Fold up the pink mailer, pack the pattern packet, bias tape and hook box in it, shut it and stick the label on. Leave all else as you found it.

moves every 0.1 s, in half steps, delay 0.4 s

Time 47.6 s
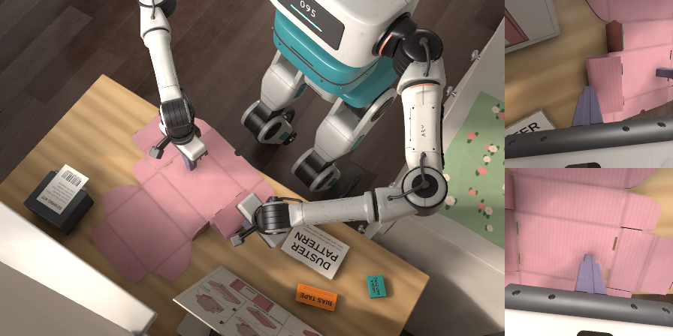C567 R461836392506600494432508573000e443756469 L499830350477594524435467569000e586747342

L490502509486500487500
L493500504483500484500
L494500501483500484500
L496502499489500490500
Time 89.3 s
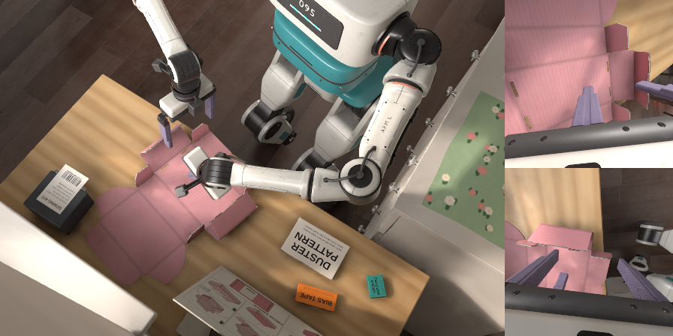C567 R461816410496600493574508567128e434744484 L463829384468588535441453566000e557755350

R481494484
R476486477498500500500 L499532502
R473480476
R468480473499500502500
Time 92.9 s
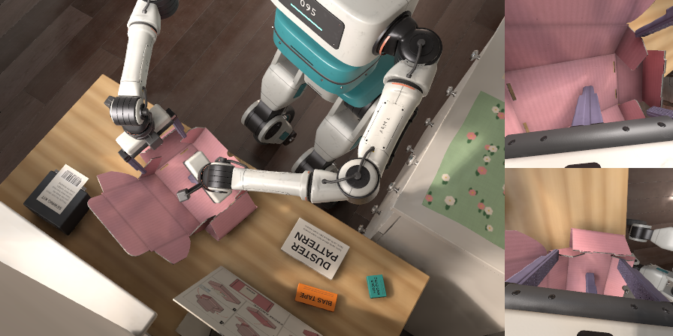C567 R445817395514598510573483567128e446747462 L463835384468588535440453565000e556758352

R519528520487500514500
R506522507490500509500
R487516491497500503468
R475518482
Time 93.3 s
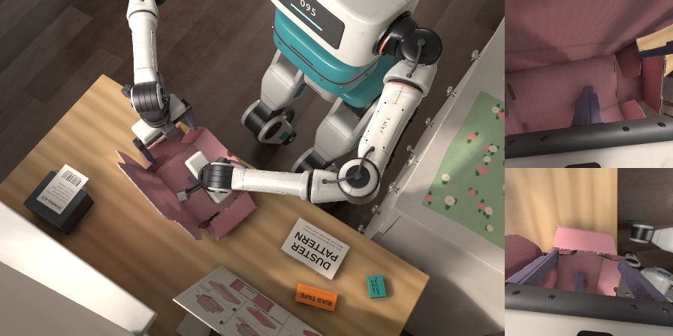C567 R451818401507600505573491567128e440747471 L463835384468588535440453565000e556758352

R475520482500502502460
R483526490500502502460
R491530496500500500460
R494530500498500500460
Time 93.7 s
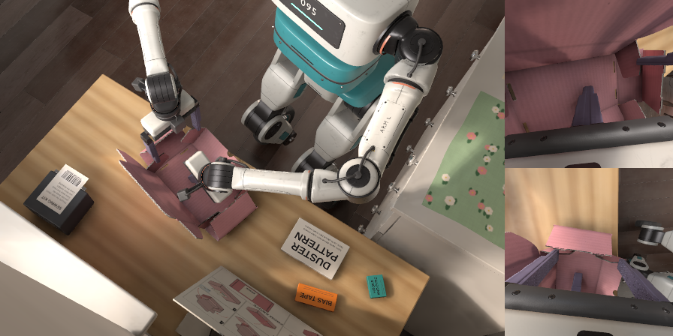C567 R452819402502600499573499568128e437747476 L463835384468588534440453565000e556758352

R496526501499500502473
hold
R497520503498500500492
R499528502493502496500
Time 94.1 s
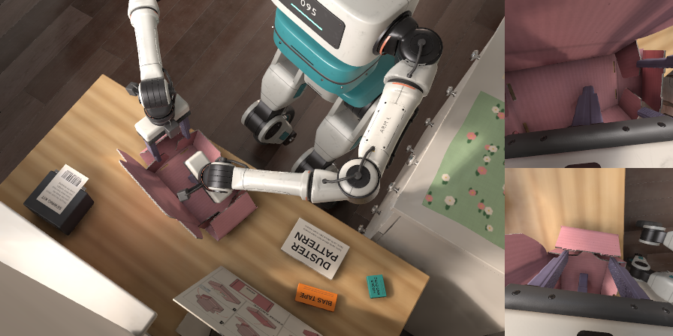C567 R450819399502600499573499568077e439747474 L463835384468588535440453565000e556758352

R500536502489502488495
R503538503493500489500
R501534504
hold
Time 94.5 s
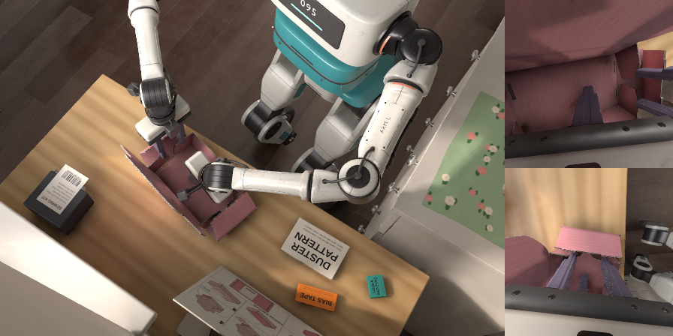C567 R449820399502600497573501568052e438748475 L463835384468588535440453565000e556758352

hold
R501532504502500500487
hold
hold
hold
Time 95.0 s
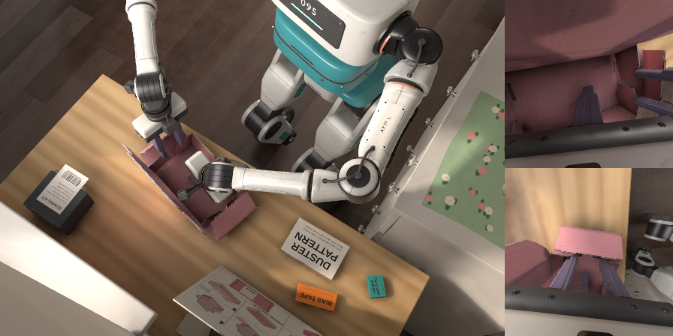C567 R449821399507599491574501568046e437750479 L463835384467588534440453565000e556758352

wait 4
L509496494502500501500
L518460483507500504510
L531426469510500506508e552464470
L538406463510500508528e564460469
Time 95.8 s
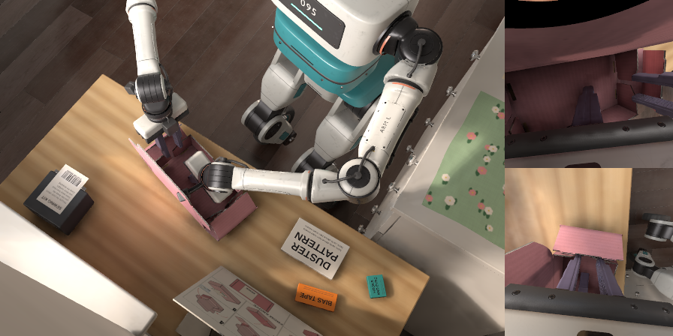C567 R450822399506599491573501568033e437750479 L463835384468588534440453565000e556758352

L546412455511500510500
L555424449510500508540
L560426445510502508540
L560432443510502508540
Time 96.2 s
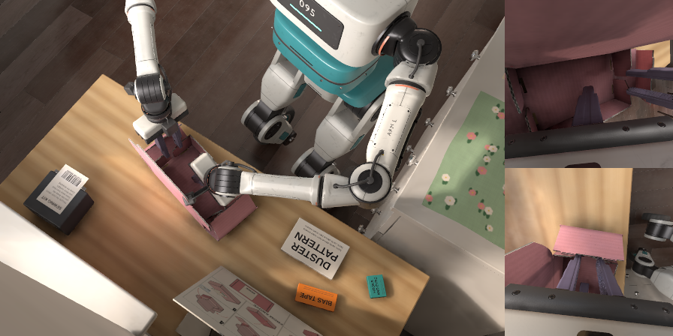C567 R450822399507599492573501568033e437750479 L467826381465586538442448563004e564755348

L561450439508500506534
L560468437505500503540
L552486444504500501535
L540498453502500500500
